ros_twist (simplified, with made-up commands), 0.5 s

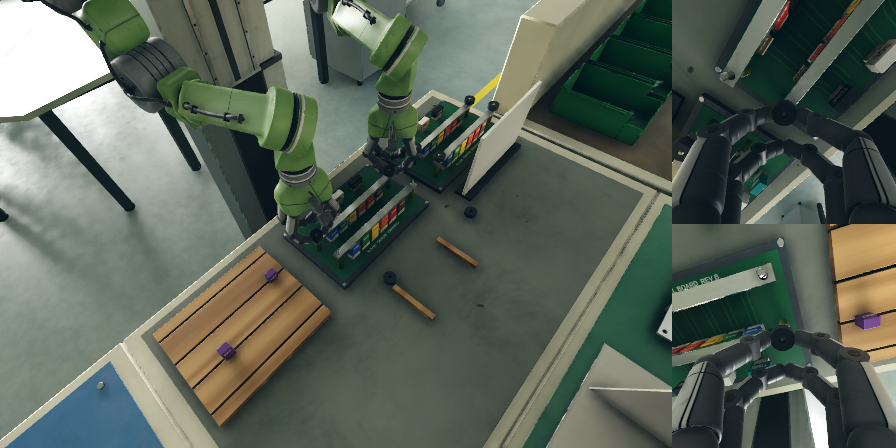R 335 -160 933, 0 0 -100, -25 -97 0, 18, tips 19 -18 146, 18 16 146, -18 6 142, -18 -5 142. L 343 68 932, 0 0 -100, -82 -58 0, 18, tips 18 17 146, 18 -17 146, -18 -5 142, -18 6 142. Base. Camera 661 -378 1492, -43 37 -82, 73 68 -7

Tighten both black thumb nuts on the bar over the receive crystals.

right_twist: {linear: {x: 0.028, y: 0.023, z: 0.000}, angular: {x: 0.00, y: 0.01, z: -2.17}}
right_gripper: {position: 0.003}
right_thumb: {thumb_x: 0.000, thumb_y: 0.002, thumb_z: -0.001}
right_index: {index_x: 0.000, index_y: -0.003, index_z: -0.001}
right_middle: {middle_x: 0.000, middle_y: 0.000, middle_z: 0.000}
right_ring: {ring_x: 0.000, ring_y: 0.000, ring_z: 0.000}
left_twist: {linear: {x: 0.038, y: 0.001, z: -0.001}, angular: {x: 0.00, y: 0.00, z: -2.13}}
left_gripper: {position: 0.003}
left_thumb: {thumb_x: 0.000, thumb_y: 0.000, thumb_z: 0.000}
left_index: {index_x: 0.000, index_y: 0.002, index_z: -0.001}
left_middle: {middle_x: 0.000, middle_y: 0.000, middle_z: 0.000}
left_ring: {ring_x: 0.000, ring_y: 0.000, ring_z: 0.000}
cmd_vel: {linear: {x: 0.000, y: 0.000}, angular: {z: 0.000}}
